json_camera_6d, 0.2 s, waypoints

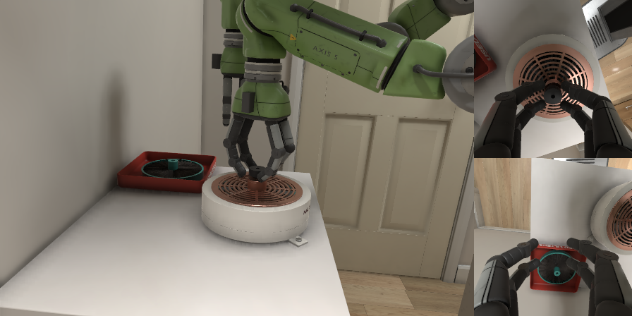R -6 -91 830, -4 96 29, 3 29 -96, 44, tips 19 -30 147, 18 30 147, -18 30 147, -18 -30 146. L 35 18 642, -4 96 29, 83 19 -52, 24, tips 18 20 146, 18 -20 147, -18 -20 147, -18 20 146. Base. Camera 298, 5 -96 -29
{"right": {"position": [-0.006, -0.091, 0.830], "rotation": [0.998, 0.032, 0.045, 0.034, 0.292, -0.956], "gripper": 0.044, "thumb": [0.019, -0.030, 0.147], "index": [0.018, 0.030, 0.147], "middle": [-0.018, 0.030, 0.147], "ring": [-0.018, -0.030, 0.146]}, "left": {"position": [0.035, 0.018, 0.642], "rotation": [0.555, -0.222, 0.802, 0.831, 0.194, -0.521], "gripper": 0.024, "thumb": [0.018, 0.020, 0.146], "index": [0.018, -0.020, 0.147], "middle": [-0.018, -0.020, 0.147], "ring": [-0.018, 0.020, 0.146]}, "base": [0.000, 0.000, 0.000]}

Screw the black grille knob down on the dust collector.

{"right": {"position": [-0.006, -0.091, 0.830], "rotation": [0.999, 0.031, 0.045, 0.034, 0.292, -0.956], "gripper": 0.044, "thumb": [0.019, -0.030, 0.147], "index": [0.018, 0.030, 0.147], "middle": [-0.018, 0.030, 0.146], "ring": [-0.018, -0.030, 0.146]}, "left": {"position": [0.035, 0.018, 0.642], "rotation": [0.082, -0.290, 0.953, 0.996, 0.062, -0.067], "gripper": 0.024, "thumb": [0.018, 0.019, 0.146], "index": [0.018, -0.021, 0.146], "middle": [-0.018, -0.020, 0.147], "ring": [-0.018, 0.020, 0.146]}, "base": [0.000, 0.000, 0.000]}
